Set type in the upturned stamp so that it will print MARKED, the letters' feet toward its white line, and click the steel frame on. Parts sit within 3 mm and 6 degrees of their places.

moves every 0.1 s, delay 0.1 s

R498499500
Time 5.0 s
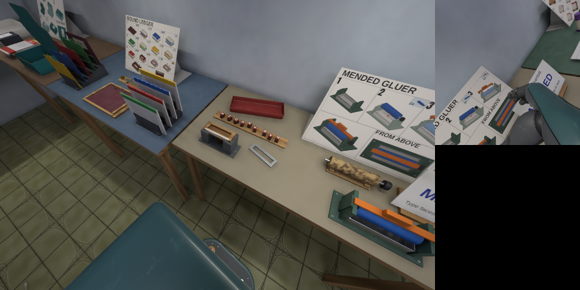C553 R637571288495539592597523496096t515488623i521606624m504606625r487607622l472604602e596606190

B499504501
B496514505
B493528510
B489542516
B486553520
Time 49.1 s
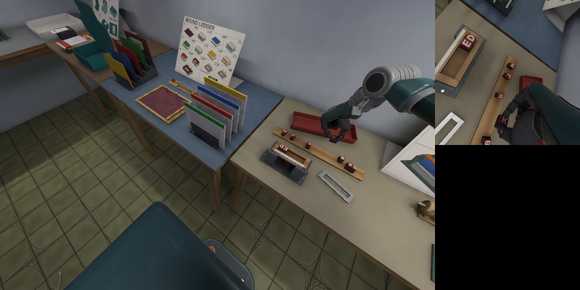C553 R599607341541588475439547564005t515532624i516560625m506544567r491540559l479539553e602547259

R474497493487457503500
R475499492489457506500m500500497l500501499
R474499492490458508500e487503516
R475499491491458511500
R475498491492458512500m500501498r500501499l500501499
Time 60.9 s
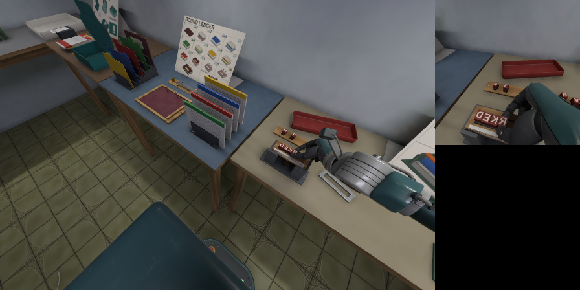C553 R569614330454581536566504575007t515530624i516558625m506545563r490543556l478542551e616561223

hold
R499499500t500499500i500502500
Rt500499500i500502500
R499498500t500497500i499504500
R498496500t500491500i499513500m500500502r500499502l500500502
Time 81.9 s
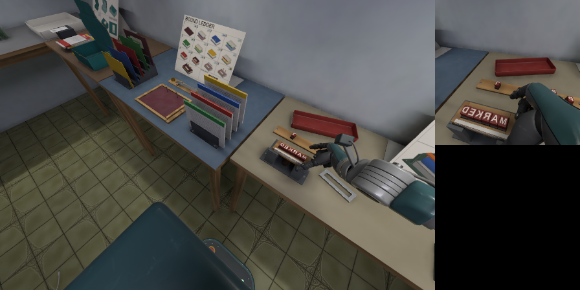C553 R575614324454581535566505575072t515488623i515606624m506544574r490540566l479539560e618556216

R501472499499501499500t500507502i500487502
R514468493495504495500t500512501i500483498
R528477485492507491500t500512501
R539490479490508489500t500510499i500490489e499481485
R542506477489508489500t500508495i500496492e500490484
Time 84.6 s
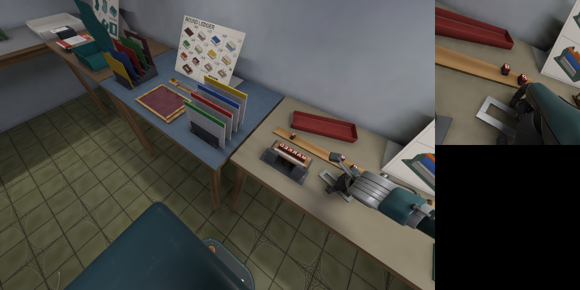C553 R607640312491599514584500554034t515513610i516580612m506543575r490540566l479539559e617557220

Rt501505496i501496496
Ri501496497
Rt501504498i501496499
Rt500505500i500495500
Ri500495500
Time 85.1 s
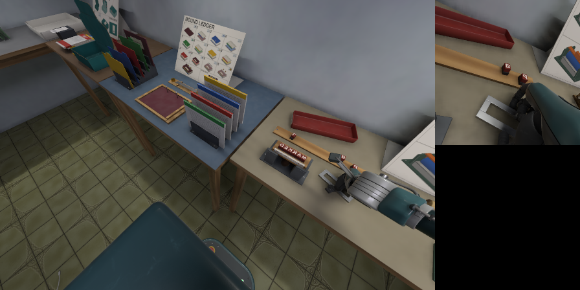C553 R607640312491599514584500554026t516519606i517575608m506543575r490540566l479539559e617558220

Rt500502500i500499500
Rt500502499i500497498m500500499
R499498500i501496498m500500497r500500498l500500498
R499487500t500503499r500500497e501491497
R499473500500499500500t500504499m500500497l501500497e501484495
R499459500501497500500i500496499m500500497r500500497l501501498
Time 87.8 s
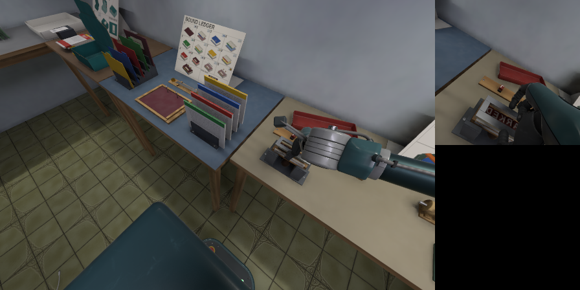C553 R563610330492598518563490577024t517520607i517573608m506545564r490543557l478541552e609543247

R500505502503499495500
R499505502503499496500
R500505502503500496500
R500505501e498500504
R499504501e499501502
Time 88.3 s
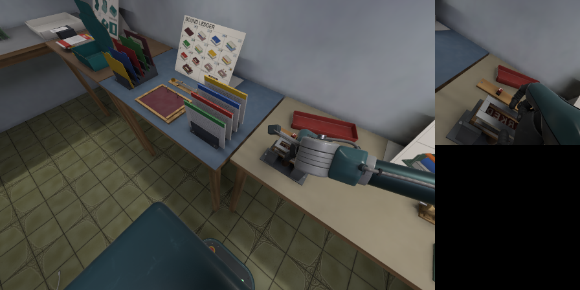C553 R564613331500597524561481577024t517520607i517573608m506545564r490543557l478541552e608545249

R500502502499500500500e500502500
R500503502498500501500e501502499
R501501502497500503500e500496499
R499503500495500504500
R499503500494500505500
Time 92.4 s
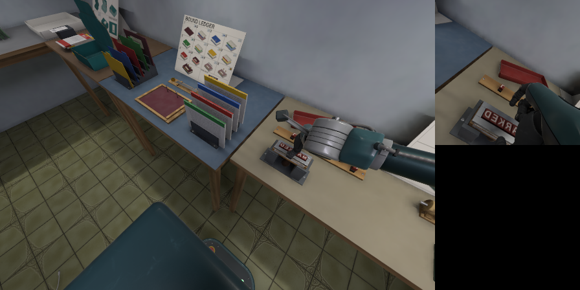C553 R564603330490599512562496578037t515511613i515583614m507544573r490541563l478540557e609537245

R493456477r500500502l501499503
R493464478r500500502
R494475484r500500502
R497486492
hold
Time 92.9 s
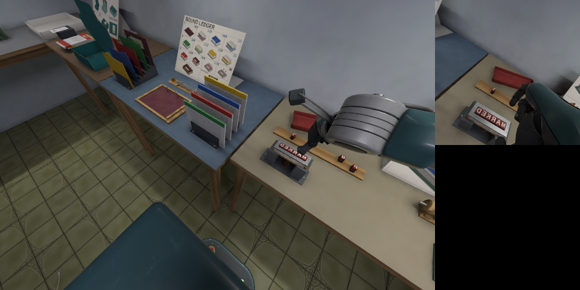C553 R562587321490599513562496578037t515511613i515583614m507543574r490540566l479539560e609528238

hold
R498500500
hold
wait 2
R498500499
hold
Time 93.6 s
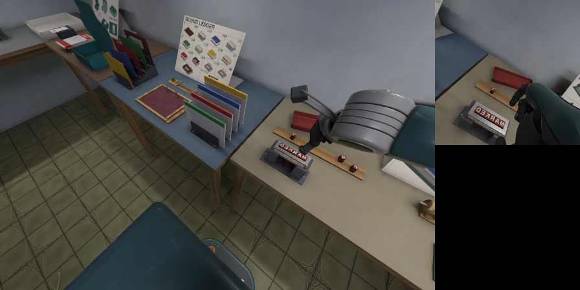C553 R562587321490599512562497578037t515511613i515583614m507543574r490540566l479539560e609527237

R498499500
hold
hold
hold
hold
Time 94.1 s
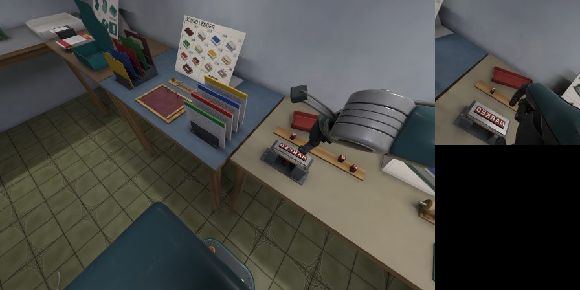C553 R561587321490599512562497578037t515511613i515583614m507543574r490540566l479539560e609527237

hold
hold
hold
hold
hold
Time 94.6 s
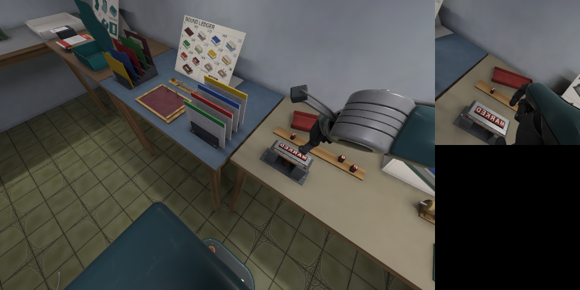C553 R561587321490599512562496578037t515511613i515583614m507543574r490540566l479539560e609527237

done
